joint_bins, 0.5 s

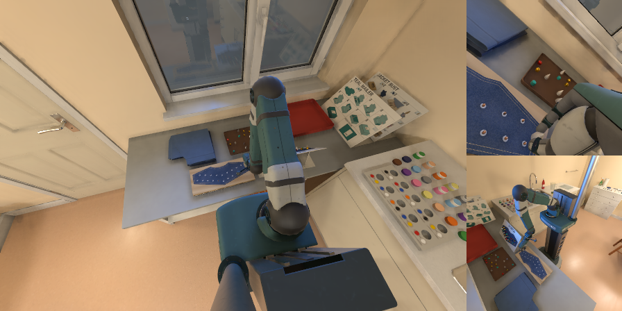R joints 2 58 138 -53 0, 417 4 72, 0 0 -100, 100 -3 0, 2, tips 15 35 124, 16 60 125, 7 44 68. Torso joints 778. Base. Camera 6 161 933, 50 -9 -86, -19 -98 0

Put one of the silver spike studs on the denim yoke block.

128 144 118 122 128 0 128 128 128 128 128 128 128 128 128 128 128 128 128
